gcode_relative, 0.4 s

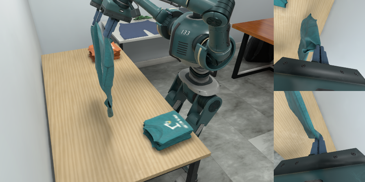R 520 -154 1277, 48 4 -88, 87 -19 46, 3. L 532 156 1329, 43 -16 -89, 90 16 40, 2. Base. Camera 707 940 1619, -29 -77 -57, -94 35 0

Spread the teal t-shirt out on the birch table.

T1 G91 G1 X8.2 Y-4.4 Z47.2 A-5.6 B4.1 C7.9 S1.2
T2 G91 G1 X-4.9 Y5.6 Z-0.6 A2.2 B-0.1 C-4.1 S0.0
